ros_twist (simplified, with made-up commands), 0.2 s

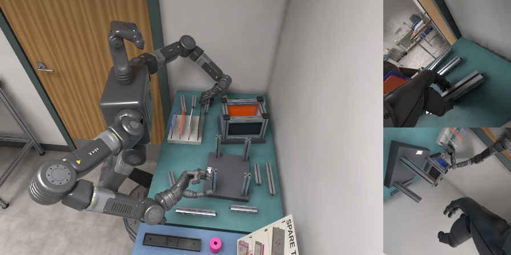R 300 -399 1130, 100 -4 0, 4 100 -1, 43, tips 15 17 124, 24 75 125, 6 76 125, -10 40 66, -22 39 59. L 369 355 869, 0 0 -100, 98 -19 0, 19, tips 15 -28 124, 24 -62 126, 6 -62 125, -10 -40 60, -21 -40 54. Base. Camera 236 -886 1904, 2 71 -70, 100 -5 -3

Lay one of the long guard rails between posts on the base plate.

right_twist: {linear: {x: 0.002, y: 0.000, z: 0.000}, angular: {x: 0.00, y: 0.00, z: 0.00}}
right_gripper: {position: 0.043}
right_thumb: {thumb_x: 0.000, thumb_y: 0.000, thumb_z: 0.000}
right_index: {index_x: 0.000, index_y: 0.000, index_z: 0.000}
right_middle: {middle_x: 0.000, middle_y: 0.000, middle_z: 0.000}
right_ring: {ring_x: 0.000, ring_y: 0.000, ring_z: 0.000}
right_little: {little_x: 0.000, little_y: 0.000, little_z: 0.000}
left_twist: {linear: {x: 0.004, y: 0.001, z: 0.140}, angular: {x: 0.01, y: 0.01, z: -0.11}}
left_gripper: {position: 0.004}
left_thumb: {thumb_x: 0.000, thumb_y: 0.000, thumb_z: 0.000}
left_index: {index_x: 0.000, index_y: 0.000, index_z: 0.000}
left_middle: {middle_x: 0.000, middle_y: 0.000, middle_z: 0.000}
left_ring: {ring_x: 0.000, ring_y: 0.000, ring_z: 0.000}
left_little: {little_x: -0.001, little_y: -0.001, little_z: -0.006}
cmd_vel: {linear: {x: 0.000, y: 0.000}, angular: {z: 0.00}}
